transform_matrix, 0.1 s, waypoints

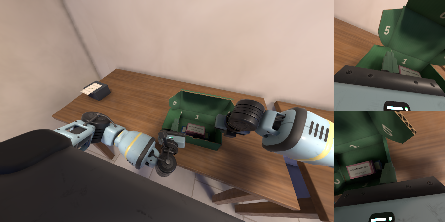R 521 -120 106, 38 -2 -93, 2 -100 3, 0. L 497 95 101, 99 10 -3, 10 -98 14, 0. Base. Head 20 48. Camera 173 27 542, 63 23 -74, 34 -94 0
right matrix: 0.926 0.024 0.378 0.521 0.035 -0.999 -0.021 -0.120 0.377 0.033 -0.926 0.106; gripper: 0.000
left matrix: 0.013 0.104 0.994 0.497 0.145 -0.984 0.101 0.095 0.989 0.143 -0.028 0.101; gripper: 0.000
base: 0.000 0.000 0.000
head: 0.349 0.836

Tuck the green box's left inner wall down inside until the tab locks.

right matrix: 0.924 0.022 0.382 0.521 0.033 -0.999 -0.023 -0.120 0.381 0.034 -0.924 0.090
left matrix: 0.014 0.104 0.994 0.496 0.145 -0.984 0.101 0.095 0.989 0.143 -0.028 0.102
head: 0.341 0.837
